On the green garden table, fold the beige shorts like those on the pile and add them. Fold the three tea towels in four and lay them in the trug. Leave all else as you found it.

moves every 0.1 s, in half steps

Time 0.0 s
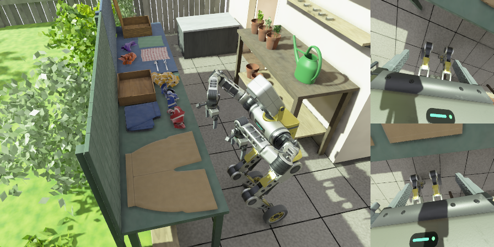C541 R532785571500600500469500595110e547742641 L566789511500600500469500595110e603747450

hold
R492494506499502503500 L494494496499500503500
R482486518500504504500 L485486492498502505500
R467476533499506507500 L474476489499502507500
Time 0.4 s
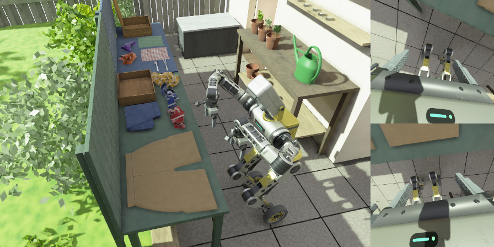C541 R530783574498600500471499596110e547743642 L563787510498600500470500595110e603746450

R454466546498508510500 L462466483498502510500
R446460553497510513500 L456462480497504511500
R445458555498510514500 L456460480495504512500
R445458555500510513500e516498523 L456460480496504513500
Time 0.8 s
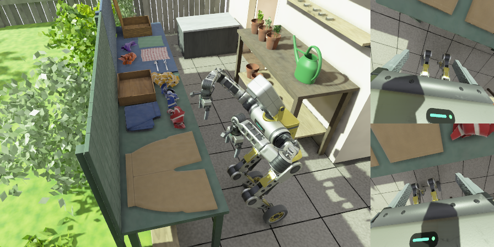C541 R518774585489599499478499598110e550744648 L554779506490599498472500596110e602745452

R445460555499510512500e516496519 L455460478496504513500
R444460553498510514500e514498518 L455460478497502513500
R442460554498510514500e511500512 L454460481497502513500
R445458555498510514500e509498509 L454460481496504513500
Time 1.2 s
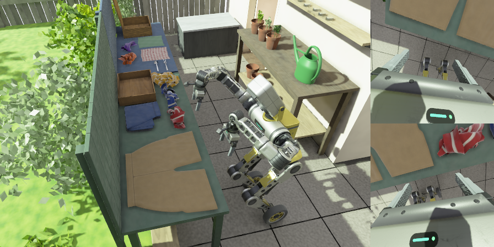C541 R506766597479598499485498599110e553743652 L544770501480598496475499597110e601743454

R445458555499510512500e507496505 L455460478496504513500
R445458555499510512500 L456458480496504513500
R444460553498510514500 L456460480497504513500
R444460553498510514500 L456460480497502513500
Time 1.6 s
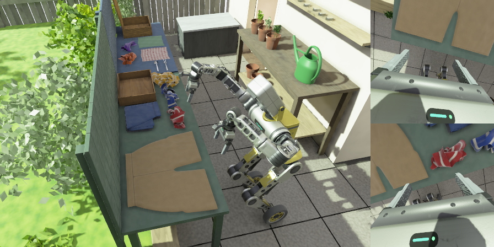C541 R494757609470595499493499600110e554743652 L535761496471596494478499597110e600740457

R445458555498510514500 L455460478496502513500
R447458554500510513500 L455458478496504513500
R445458555500510513500 L454460481496504513500e496486518
R451464545499510512500 L460466484497502513500
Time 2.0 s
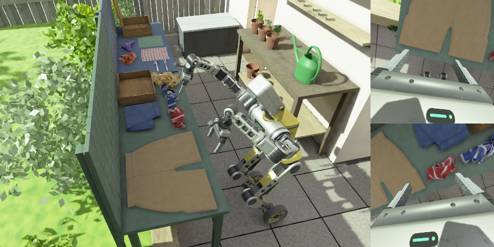C541 R482748621461592501501499600110e554741650 L525753492462592492480500598110e598738461

R464472534498508510500 L470472486498502510500
R477484521499504507500 L482482491
R491494509
hold
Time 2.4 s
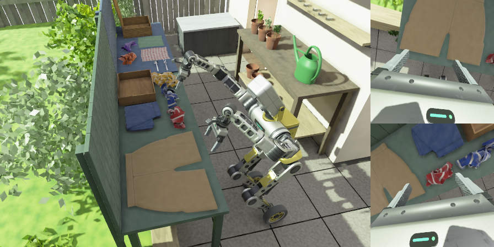C541 R478745625458591501503500600110e553739648 L522750491459591492481500598110e597737463

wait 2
R500500500
hold
B504500497
B514500487
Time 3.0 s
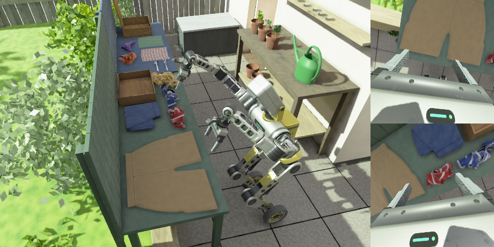C541 R478744625457590501504500600110e553739648 L521750491459591492481500598110e596737462

B528499475
R496504502 B542499464
L495502503 B552498455
R498500501 B558497449
